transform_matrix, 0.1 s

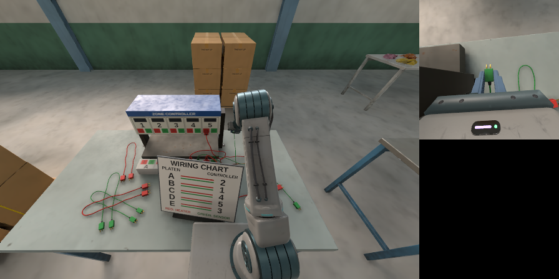R 732 -5 133, 51 6 -86, 3 -100 -5, 19. Base. Camera 5 152 766, 71 1 -70, 1 -100 0
matrix: 0.858 0.031 0.513 0.732 0.002 -0.998 0.057 -0.005 0.514 -0.048 -0.857 0.133; gripper: 0.019
base: 0.000 0.000 0.000

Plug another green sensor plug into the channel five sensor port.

matrix: 0.883 -0.006 0.469 0.689 -0.032 -0.998 0.047 0.011 0.468 -0.057 -0.882 0.164; gripper: 0.000
